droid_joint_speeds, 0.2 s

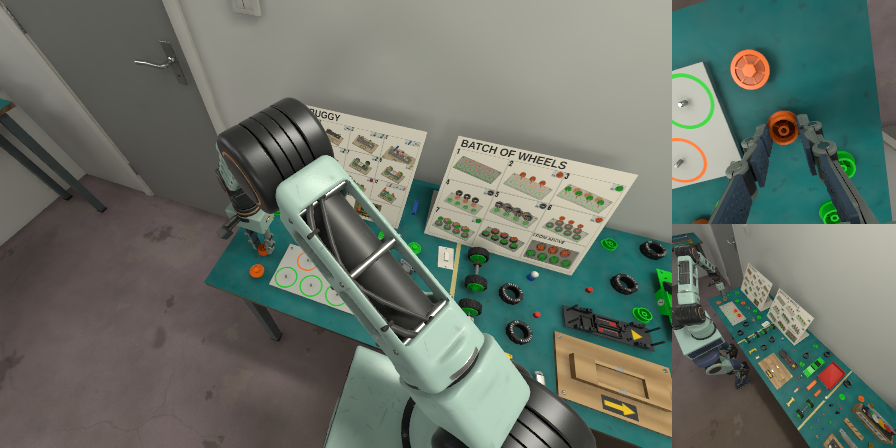R joints -64 61 -5 78 8 40 55, 316 512 37, -1 1 -100, -1 100 1, 32. Torso joints 402. Base. Camera -13 160 767, 53 20 -82, 35 -94 0

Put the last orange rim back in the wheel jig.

[0.09, -0.34, 0.01, 0.43, -0.02, -0.10, -0.11, 0.84, 0.000, 0.000, 0.000, 0.00]
